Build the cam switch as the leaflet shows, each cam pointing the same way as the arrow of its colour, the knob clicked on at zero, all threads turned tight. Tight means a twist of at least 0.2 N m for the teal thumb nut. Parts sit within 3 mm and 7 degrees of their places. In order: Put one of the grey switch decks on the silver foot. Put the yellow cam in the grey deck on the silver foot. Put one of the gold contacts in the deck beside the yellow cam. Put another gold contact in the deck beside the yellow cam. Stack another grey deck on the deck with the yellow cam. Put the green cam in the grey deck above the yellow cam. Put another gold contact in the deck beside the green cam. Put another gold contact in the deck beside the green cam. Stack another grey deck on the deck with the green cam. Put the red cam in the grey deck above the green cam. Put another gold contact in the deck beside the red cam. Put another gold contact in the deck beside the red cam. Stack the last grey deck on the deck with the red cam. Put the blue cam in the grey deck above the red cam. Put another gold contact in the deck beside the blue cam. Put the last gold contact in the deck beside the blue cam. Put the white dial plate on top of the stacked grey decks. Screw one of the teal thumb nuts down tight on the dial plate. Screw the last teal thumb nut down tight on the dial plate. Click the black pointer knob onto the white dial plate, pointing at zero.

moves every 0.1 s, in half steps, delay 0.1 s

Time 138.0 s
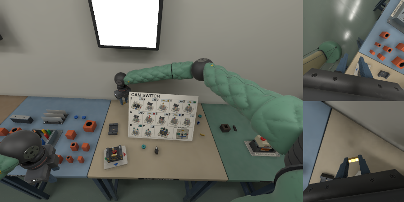C543 R451684433501600500578500563029e569588404 L413648296500600500475500597033e376556180

R468466396500518502500
R496470377500518502500
R514474370500516500500
R517478371498516500500e498498500
R518480367498516500500e492498498
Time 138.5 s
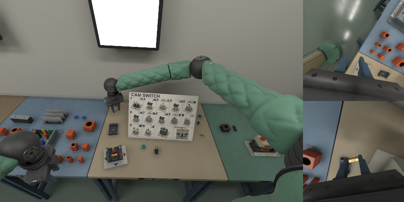C543 R448677403500600501586500550029e570585405 L413647296500600500475500597033e376556180

R518480367498516500500e488500498
R518478367498518500500
R518476369498518500500
R517476371498516500500
R518476369498516500500
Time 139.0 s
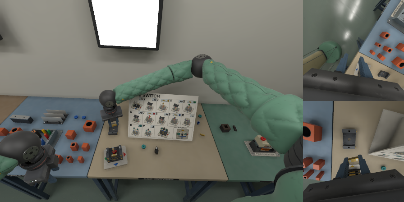C543 R451672368500600500593500536029e569584405 L413648296500600500475500597033e376556180

R517478381500514500500
R517482393500512500500
R514492417498510500500
R509504447498508500500
R507528475
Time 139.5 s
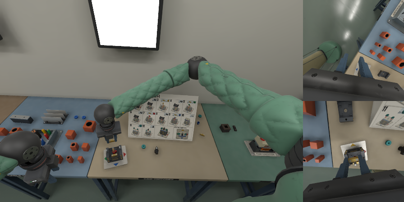C543 R454669344500600500597500526029e563587403 L413648296500600500475500597033e376556180

R506550491e485526491
R504550501
R502536500
R502520500
R502510498
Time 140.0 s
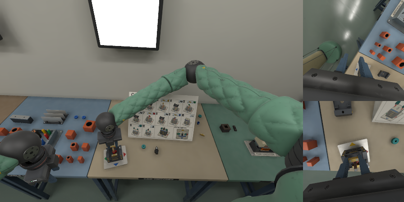C543 R455680343500600500597500526029e562591402 L413648296500600500475500597033e376556180

R502504498
hold
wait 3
R504498501
R505498503
hold
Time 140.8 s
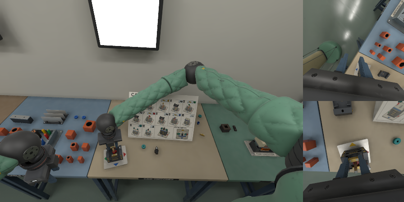C543 R455681343500600500597500526029e562592402 L413648296500600500475500597033e376556180

hold
hold
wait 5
R504502501
R504506501
R504508501
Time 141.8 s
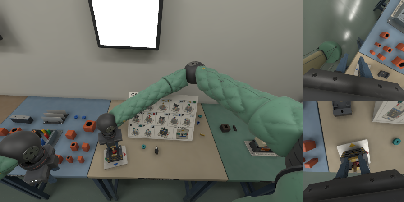C543 R455682344500600500597500526029e562592402 L413648296500600500475500597033e376556180

R502508500
R502508500
R502508500
hold
hold
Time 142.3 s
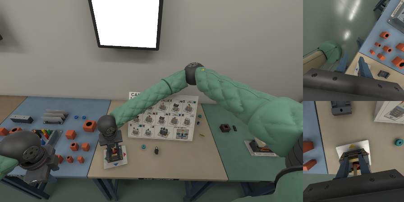C543 R455684344500600500597500526029e562594402 L413648296500600500475500597033e376556180

hold
R504498499500500500510
R504498499500500500504
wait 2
R502492500
R502480500
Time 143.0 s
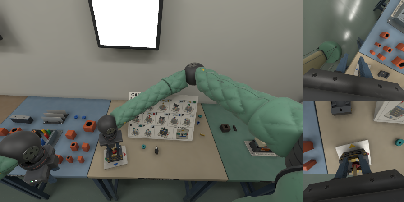C543 R455684344500600500597500526033e562594402 L413648296500600500475500597033e376556180

R502462500
R504442499
R504434499
R504442501
R500466510500500500504
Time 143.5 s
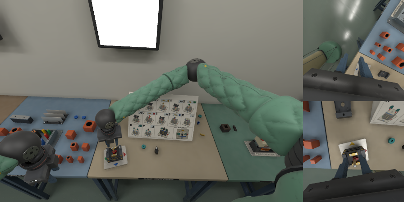C543 R455672344500600500597500526033e563588403 L413648296500600500475500597033e376556180

R495488526500502500500
R490512549500504500509
R484526572500508500500
R477536593500510500510
R475538603500510500500e493516495
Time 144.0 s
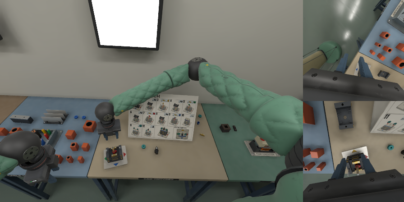C543 R451675358500600499598500521055e565588404 L413648296500600500475500597033e376556180

R475538607502508500510e489516494
R475538603502508502500e483516493
R478536591502508502504e481518492
R484528570502508500500e482522490
R491526545e478522489
